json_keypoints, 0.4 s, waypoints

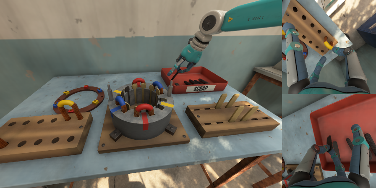R 651 -192 924, 34 24 -91, -73 -54 -41, 0, tips 0 -5 122, 75 0 122, 0 5 122, -75 0 122. L 292 353 1003, -1 0 -100, -100 -10 1, 26, tips 0 20 123, 94 0 111, 0 -20 123, -94 0 110. Base. Head 0 36. Camera 164 0 1127, 81 0 -58, 0 -100 0
{"right": {"points": [611.2, -221.3, 1033.5, 658.8, -186.5, 928.5, 644.2, -197.4, 920.2], "thumb": [0.0, -5.1, 121.6], "index": [75.0, 0.0, 122.3], "middle": [0.0, 4.8, 122.3], "ring": [-75.0, 0.0, 122.2]}, "left": {"points": [293.3, 353.5, 1122.7, 269.2, 351.0, 1002.9, 315.2, 355.5, 1002.5], "thumb": [0.0, 20.1, 123.4], "index": [94.0, 0.0, 110.5], "middle": [0.0, -19.5, 123.1], "ring": [-94.3, 0.0, 110.3]}, "base": [0.0, 0.0, 0.000], "head": [-0.001, 0.621]}

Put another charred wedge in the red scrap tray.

{"right": {"points": [610.9, -220.4, 1036.2, 658.5, -185.7, 931.2, 643.9, -196.5, 922.9], "thumb": [0.0, -4.1, 121.6], "index": [74.9, 0.0, 122.3], "middle": [0.0, 3.8, 122.3], "ring": [-74.9, 0.0, 122.3]}, "left": {"points": [293.4, 353.5, 1122.7, 269.2, 350.9, 1003.0, 315.3, 355.5, 1002.5], "thumb": [0.0, 19.9, 123.3], "index": [96.6, 0.0, 108.2], "middle": [0.0, -19.9, 123.3], "ring": [-97.4, 0.0, 107.2]}}
